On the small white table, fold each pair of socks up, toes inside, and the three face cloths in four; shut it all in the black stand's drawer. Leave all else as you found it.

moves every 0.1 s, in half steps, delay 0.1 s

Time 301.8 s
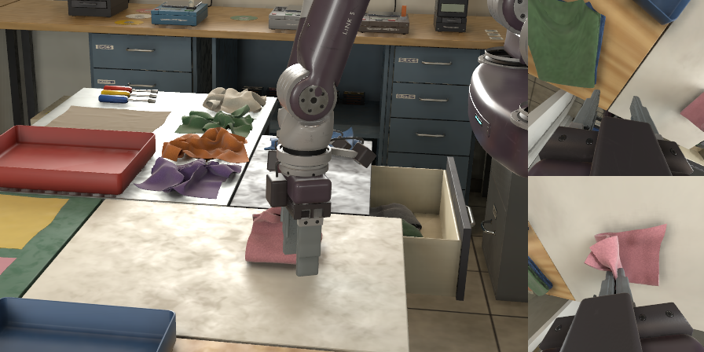C520 R513646595492591459518541589007e541529618 L515622503500600500478500597056e545502509

R507520519487500502500
R506522516489500503500
R503524511489500503500
R502524507491500503500
hold
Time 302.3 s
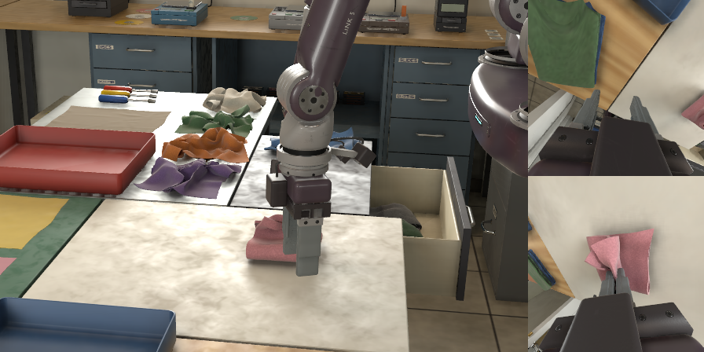C520 R514652600490586450516551584007e541537626 L515622503500600500478500597056e545502509

R502504501
hold
hold
R502498501
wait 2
R502500499498500499500
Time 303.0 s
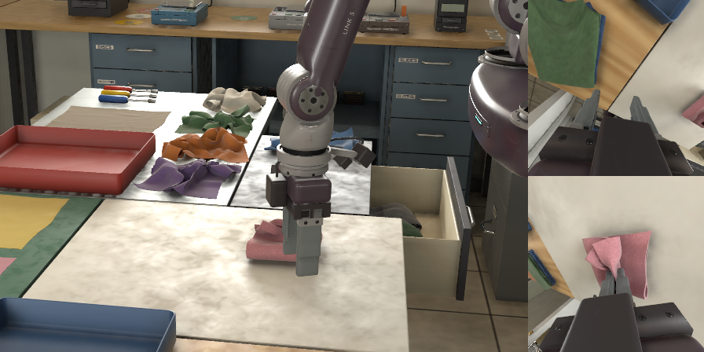C520 R514654600490585448516553583007e541540627 L515622503500600500478500597056e545502509

R504500501500500500508
R503498505
R503498511502500499515
R506498516504500499500
R505500518507500498515
